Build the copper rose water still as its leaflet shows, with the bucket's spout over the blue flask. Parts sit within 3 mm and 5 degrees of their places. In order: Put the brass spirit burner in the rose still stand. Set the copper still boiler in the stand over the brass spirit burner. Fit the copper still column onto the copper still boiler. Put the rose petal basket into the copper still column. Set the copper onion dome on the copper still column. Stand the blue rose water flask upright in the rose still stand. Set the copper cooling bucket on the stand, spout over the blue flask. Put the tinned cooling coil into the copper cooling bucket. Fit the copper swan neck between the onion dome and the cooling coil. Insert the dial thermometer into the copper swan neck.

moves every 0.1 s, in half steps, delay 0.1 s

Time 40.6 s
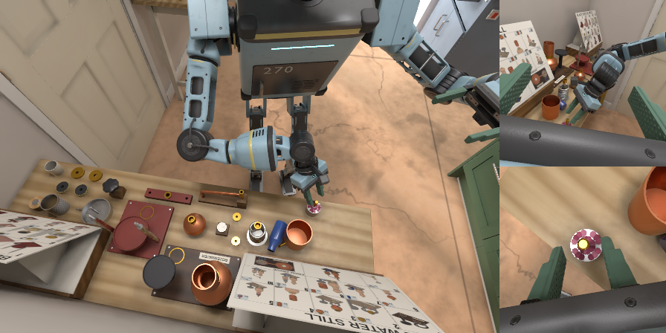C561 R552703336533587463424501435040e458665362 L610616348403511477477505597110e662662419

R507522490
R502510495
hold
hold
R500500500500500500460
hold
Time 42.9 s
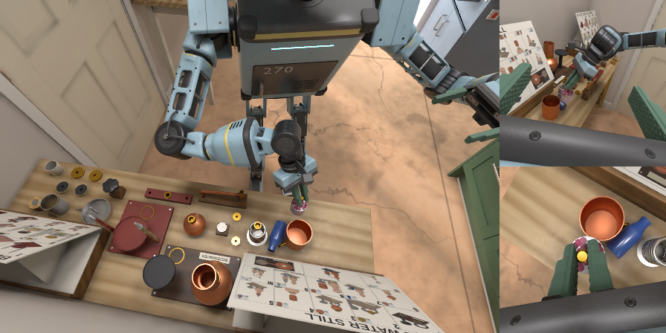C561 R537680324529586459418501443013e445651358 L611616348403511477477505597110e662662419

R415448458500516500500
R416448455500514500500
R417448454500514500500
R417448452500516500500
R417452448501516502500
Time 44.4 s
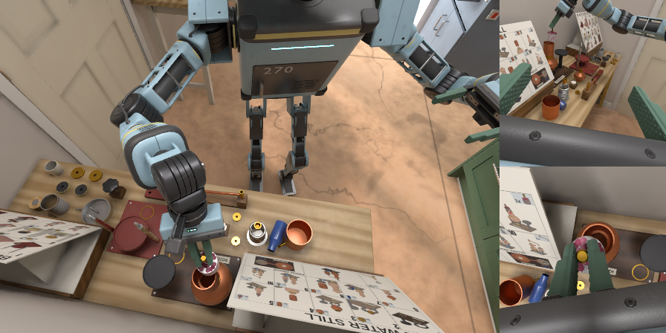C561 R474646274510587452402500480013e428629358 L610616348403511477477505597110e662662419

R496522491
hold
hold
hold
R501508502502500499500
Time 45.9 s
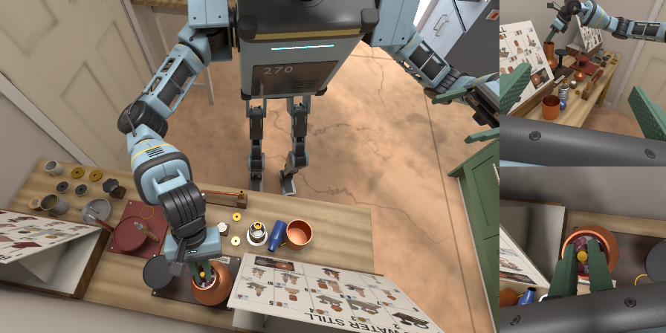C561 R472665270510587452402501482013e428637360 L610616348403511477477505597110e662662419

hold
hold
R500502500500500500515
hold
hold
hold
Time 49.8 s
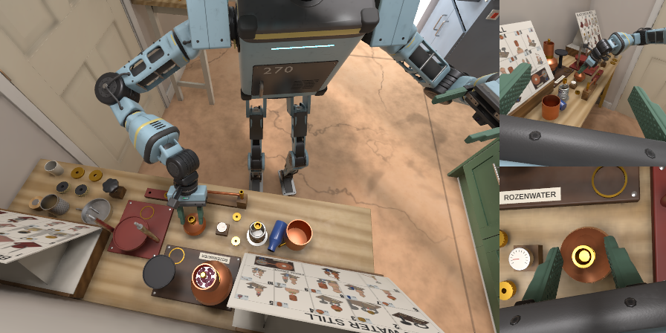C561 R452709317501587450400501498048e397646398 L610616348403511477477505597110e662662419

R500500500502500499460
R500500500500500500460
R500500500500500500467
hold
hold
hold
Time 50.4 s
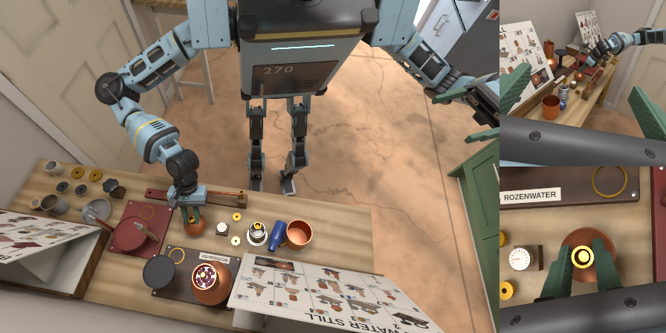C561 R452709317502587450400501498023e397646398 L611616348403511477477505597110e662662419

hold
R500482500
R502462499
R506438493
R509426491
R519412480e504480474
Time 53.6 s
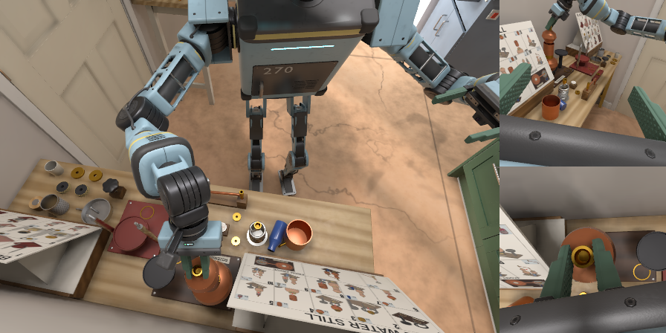C561 R472650270501587450400500498023e431630357 L610616348403511477477505597110e662662419

R500510500
R500510500
R500510500
R500510500
R500510500
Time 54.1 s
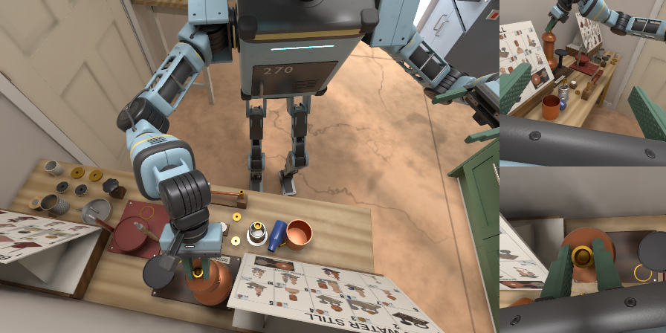C561 R472653270501587450400500498023e431631357 L610616348403511477477505597110e662662419

R500510500500502500500
R500508500
hold
hold
R500502500500500500513
hold
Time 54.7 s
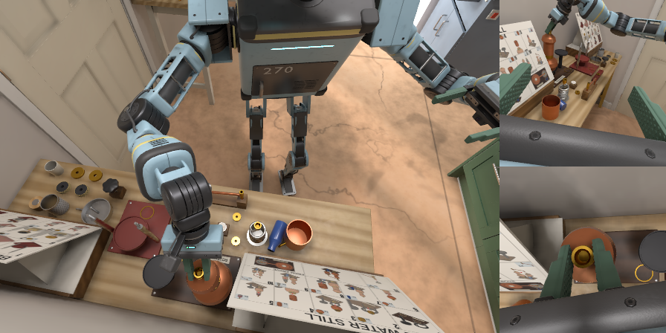C561 R472654270500587450400500499023e430632357 L610616348403511477477505597110e662662419

hold
R500504500
hold
hold
R500496500
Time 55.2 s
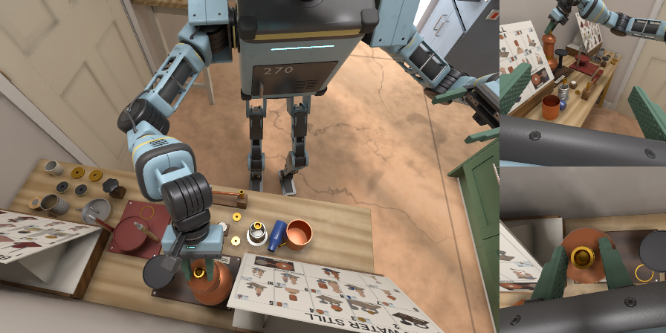C561 R472655270500587450400500499036e430632357 L611616348403511477477505597110e662662419

R500482504
R502468514500498500500
R510466531503494501500
R520476548507488501540
R533500568512480501540
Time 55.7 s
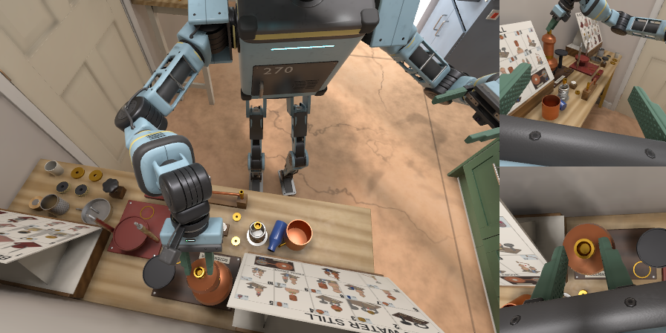C561 R472650272501587450400500498036e429630358 L611616348403511477477505597110e662662419

R545524583515474504540
R550538580518470505540
R549544574519468507540
R551550563517468508529
R552554551517468508500
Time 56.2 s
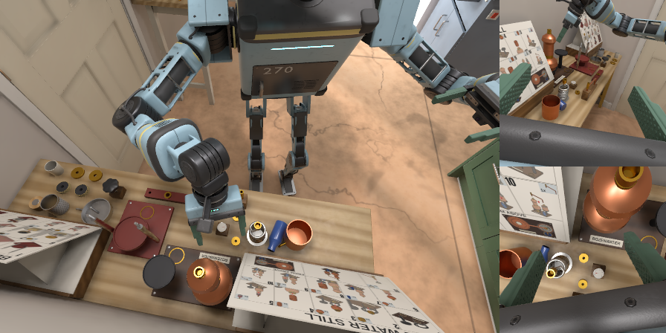C561 R484655293508593464404498473096e426634360 L610616348403511477477505597110e662662419

R551554540517470508500
R552556536516470510500
R551558529514470511500
R550558523514468511500
R549560520514468511500
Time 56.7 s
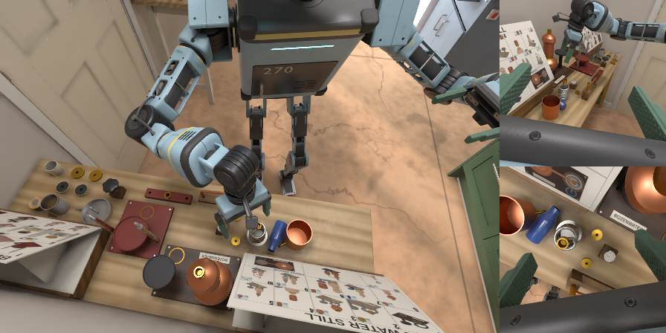C561 R497669304508597478414495449110e433639358 L610616348403511477477505597110e662662419

R550562517512470512500
R551564514511470515500
R552566512509470516500
R552570512508470514500
R550576512508470514500
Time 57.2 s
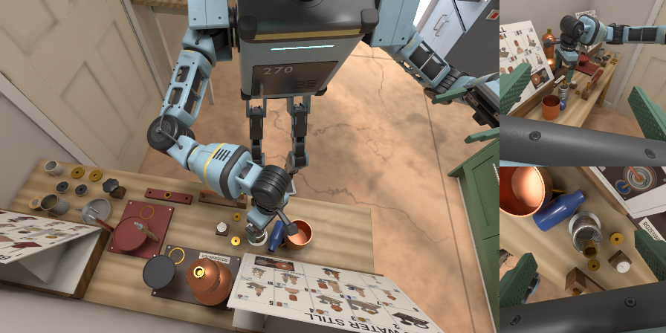C561 R511687309499600492436493424110e447644354 L610616348403511477477505597110e662662419

R543580511507472515500
R535578508504476514500
R522564505502482510500
R510544502502488505500
R503524501
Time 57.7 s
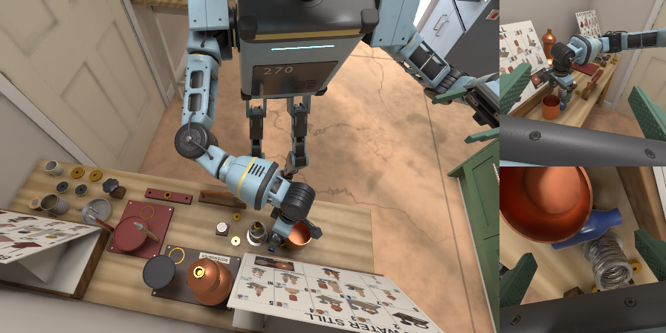C561 R522706311488599496456491411110e462649353 L611616348403511477477505597110e662662419

hold
hold
hold
R499502498
R498504495500498500500
R495508494
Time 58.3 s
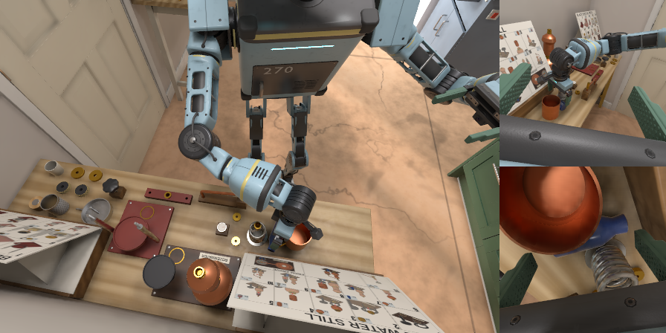C561 R522710311487599497459492409110e464650353 L611616348403511477477505597110e662662419

R496508495497498499500
R497510497
R497510497500500500500
R497512499
R500512500
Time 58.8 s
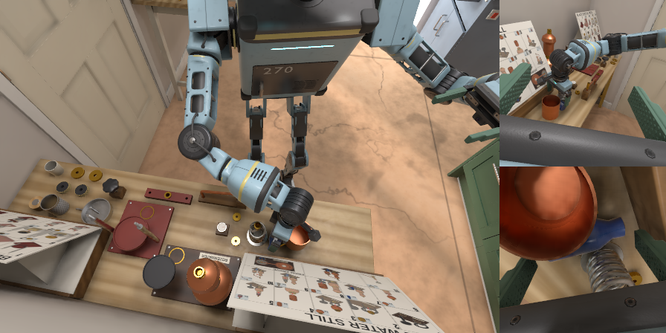C561 R521713310487599496460491409110e463651354 L610616348403511477477505597110e662662419

R500512500
R497510499
R497510499
R497512499
R498512501
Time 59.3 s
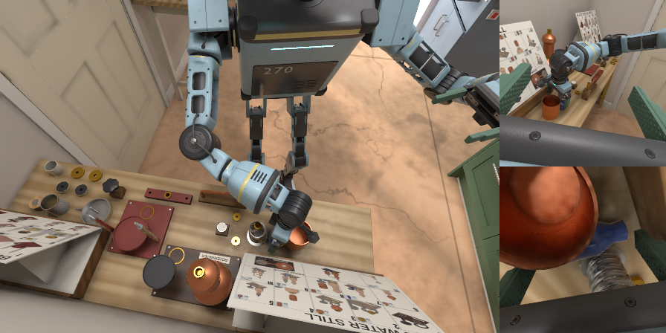C561 R521716310487599496460491409110e463652354 L610616348403511477477505597110e662662419

R498512501
R499512498
R499512498
R498512501
R498512501
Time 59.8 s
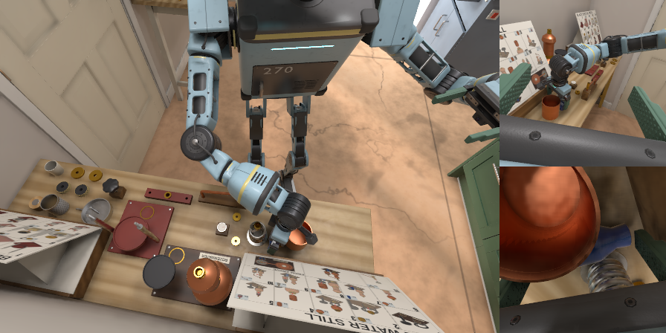C561 R520719310487599496460491409110e464653355 L610616348403511477477505597110e662662419

R497510499
R499510498
hold
hold
hold
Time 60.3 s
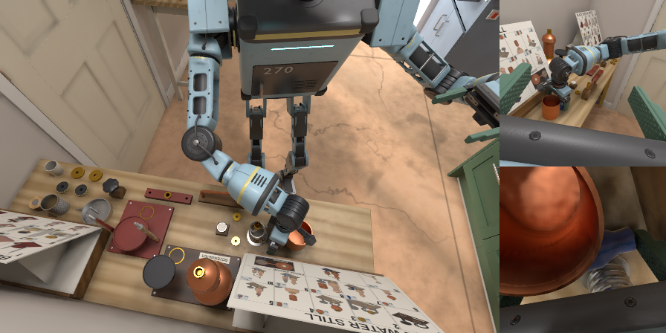C561 R520722310487599496460491409110e464654355 L610616348403511477477505597110e662662419

R500500500500500500460
R500500500500500500460
R500500500500500500460
hold
hold
R500500500500500500490
R500500500500500500490
R500500500500500500490
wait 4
R504488514
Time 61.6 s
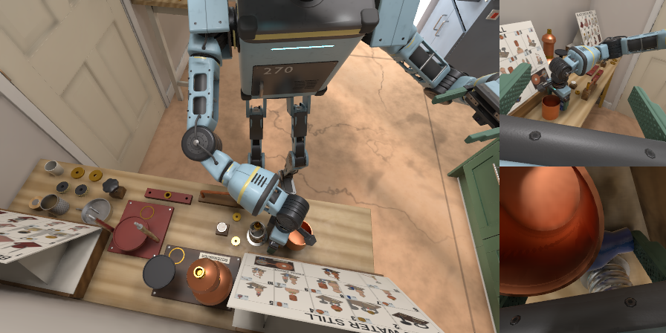C561 R520722310487599496460491409101e464654355 L610616348403511477477505597110e662662419

R508474527
R514460540
R516452550500502500500
R516454550500510500500
R515462542503520501500
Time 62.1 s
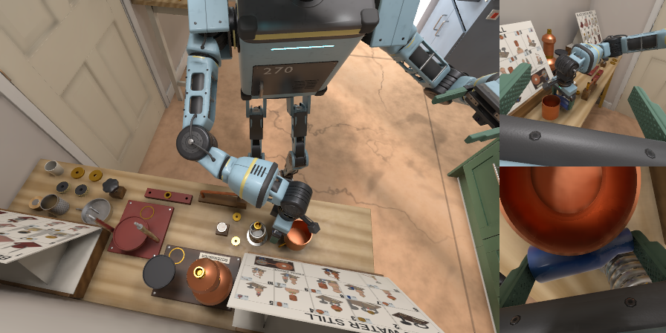C561 R523714318488599495460491409101e461653355 L610616348403511477477505597110e662662419

R513476529503528501500
R512486521500534500500
R512494517500536500500
R512496512500536500500
R512498512500536500500
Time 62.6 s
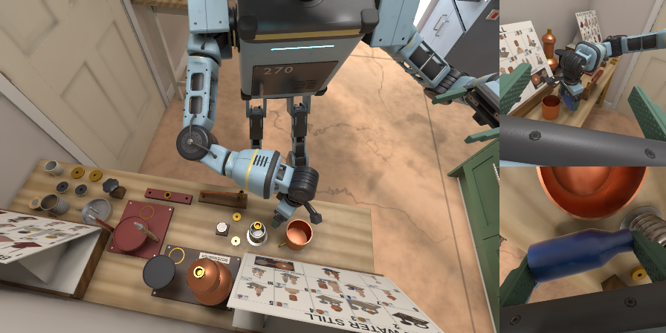C561 R526708326487599499437491423101e462654355 L610616348403511477477505597110e662662419

R510498513500536500500e509502500
R512498512500536500500e507494497
R513498509500536500500e510496498
R511500510500538500500
R511500510500538500500
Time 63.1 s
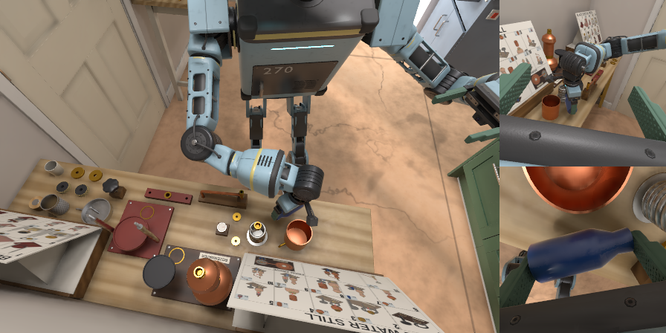C561 R529707328487599503417491446101e464654355 L610616348403511477477505597110e662662419

R511502510500536500500e508500498
R513502509500536500500e506490495
R512500508500536500500e505494498
R513502509500536500500
R511506510502536499500
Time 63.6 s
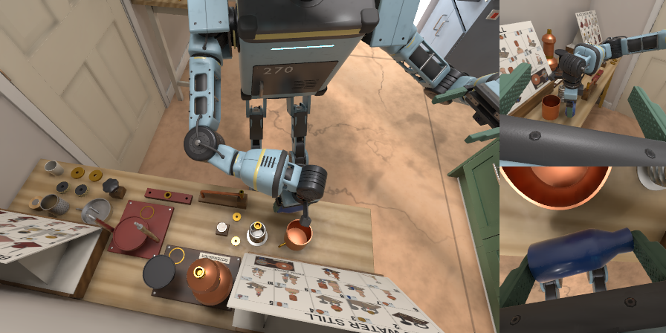C561 R532708331489599508402491481101e466654355 L610616348403511477477505597110e662662419

R511508510500536500500
R510510507500536500500
R510512507500536500500
R507516506500536500500
R507518506500536500500
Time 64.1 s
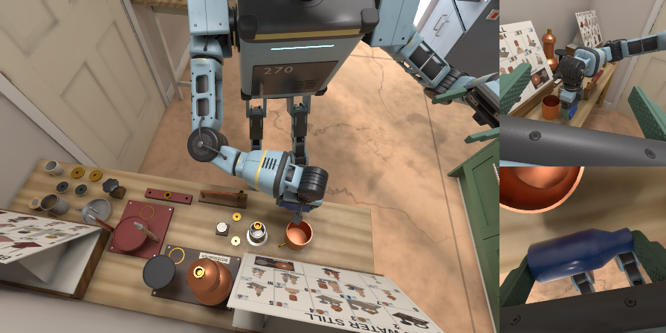C561 R535710334493599512402491515101e468658357 L611616348403511477477505597110e662662419

R503520503500530500500
R503522501500520500500
R502528499500510500500
R500532500
R500520500
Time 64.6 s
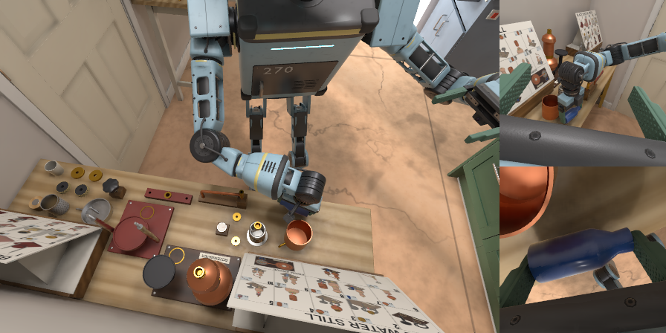C561 R536715334496599513408491537101e469662360 L610616348403511477477505597110e662662419

R500506500
hold
hold
R500500500
R500504500
R500508500
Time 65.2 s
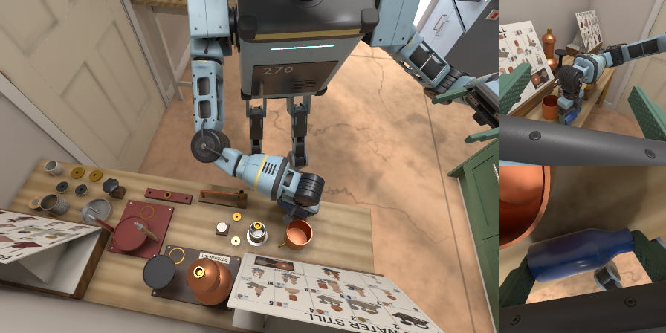C561 R537719334496599513408491538101e469663360 L610616348403511477477505597110e662662419

R500510500
R500510500
R500510500
R500508500
hold
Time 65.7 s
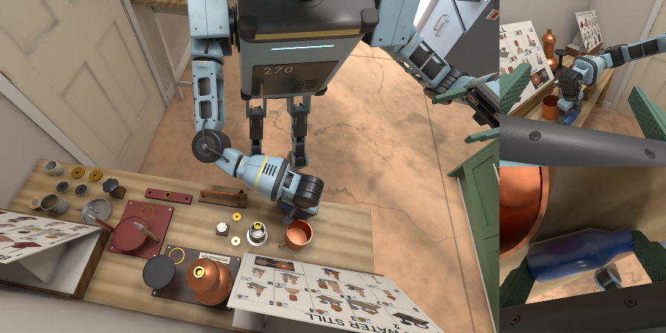C561 R537722334496599513408491538101e469663361 L610616348403511477477505597110e662662419

hold
R500504500500502500510
hold
hold
hold
R500498500
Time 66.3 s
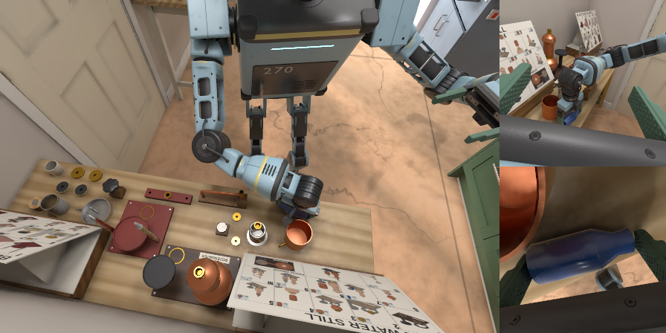C561 R537722334496599513408491538110e469664361 L610616348403511477477505597110e662662419

hold
hold
hold
R500482500
R501462497
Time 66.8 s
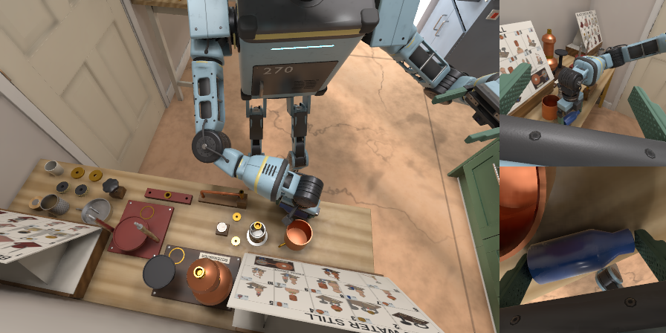C561 R537722334496599513408491538110e469664361 L610616348403511477477505597110e662662419

R502450499502504499500
R502448504504510498500
R500458515506520495500
R501472526511528491500
R500484533512532488500
